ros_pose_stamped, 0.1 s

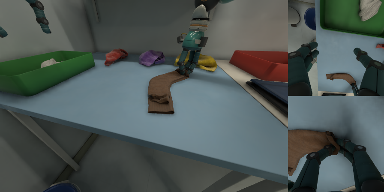R 502 -334 19, -2 10 -100, 18 -98 -10, 0, tips 0 -7 146, 12 8 148, -12 9 148. L 560 152 176, 1 0 -100, 87 -50 1, 90, tips 0 54 145, 12 -53 147, -12 -53 147. Base. Head -20 35. Camera 182 -30 176, 77 -28 -58, -34 -94 0
right_pose: {position: {x: 0.5024, y: -0.3342, z: 0.0193}, orientation: {x: -0.995, y: -0.088, z: 0.005, w: 0.048}}
right_gripper: {position: 0.0000}
right_thumb: {thumb_x: 0.0000, thumb_y: -0.0070, thumb_z: 0.1463}
right_index: {index_x: 0.0115, index_y: 0.0085, index_z: 0.1477}
right_middle: {middle_x: -0.0115, middle_y: 0.0094, middle_z: 0.1476}
left_pose: {position: {x: 0.5598, y: 0.1516, z: 0.1759}, orientation: {x: 0.865, y: 0.502, z: 0.005, w: 0.002}}
left_gripper: {position: 0.0898}
left_thumb: {thumb_x: 0.0000, thumb_y: 0.0541, thumb_z: 0.1454}
left_index: {index_x: 0.0115, index_y: -0.0530, index_z: 0.1468}
left_middle: {middle_x: -0.0115, middle_y: -0.0525, middle_z: 0.1466}
base: {forward: 0.0000, left: 0.0000, turn_left: 0.000}
head: {pan: -0.349, tilt: 0.619}

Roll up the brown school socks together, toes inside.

right_pose: {position: {x: 0.5026, y: -0.3343, z: 0.0229}, orientation: {x: -0.996, y: -0.089, z: 0.001, w: 0.029}}
right_thumb: {thumb_x: 0.0000, thumb_y: 0.0034, thumb_z: 0.1422}
right_index: {index_x: 0.0115, index_y: 0.0001, index_z: 0.1441}
right_middle: {middle_x: -0.0115, middle_y: 0.0012, middle_z: 0.1440}
left_pose: {position: {x: 0.5602, y: 0.1516, z: 0.1755}, orientation: {x: 0.865, y: 0.502, z: 0.005, w: 0.002}}
left_gripper: {position: 0.0902}
left_thumb: {thumb_x: 0.0000, thumb_y: 0.0544, thumb_z: 0.1454}
left_index: {index_x: 0.0115, index_y: -0.0535, index_z: 0.1467}
left_middle: {middle_x: -0.0115, middle_y: -0.0529, middle_z: 0.1466}
base: {forward: 0.0002, left: 0.0000, turn_left: 0.000}
